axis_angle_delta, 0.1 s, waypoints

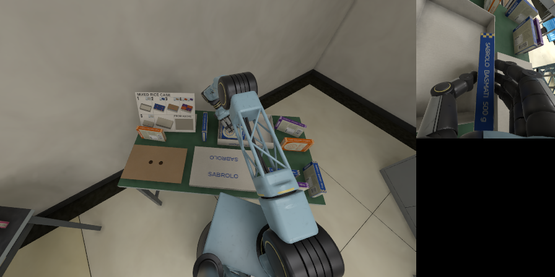R 705 270 147, -17 -71 -69, -88 -21 43, 26, tips 0 -26 175, 30 23 178, 0 23 178, -30 23 178. Base. Camera 8 226 1018, 52 17 -84, 32 -95 0

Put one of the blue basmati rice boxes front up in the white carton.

position: -0.7 0.3 -3.4; rotation: 0.48 -0.84 0.25 0.5; gripper: 1.1; thumb: 0.0 2.0 -0.7; index: 0.0 -1.2 -0.4; middle: 0.0 -1.1 -0.3; ring: 0.0 -1.0 -0.3
base: 0.0 0.0 0.0
